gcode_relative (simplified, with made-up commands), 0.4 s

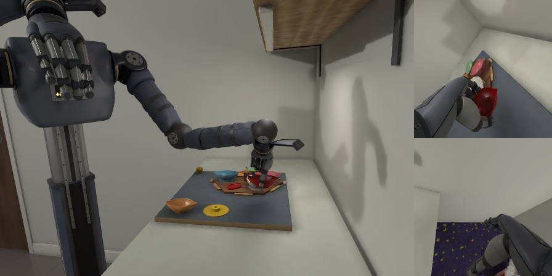R 579 -98 1257, 0 -1 -100, 100 -1 0, 96, tips 15 -12 123, 21 106 124, 4 106 125, -13 107 122, -28 104 102. L 508 479 921, -17 -10 -98, 53 -85 0, 31, tips 15 -14 124, 15 -76 125, 6 -44 66, -10 -40 59, -21 -40 53. Base. Camera 1072 -217 1250, -76 62 -19, 64 77 -6

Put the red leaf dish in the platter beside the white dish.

T2 G91 G1 X-40.2 Y5.7 Z4.9 A0.0 B-0.1 C-28.2 S16.0
T2 M100 (middle) 0.0 -1.0 -2.1
T2 M100 (ring) 0.1 -0.9 -0.7
T2 M100 (little) -0.4 -1.2 -2.3
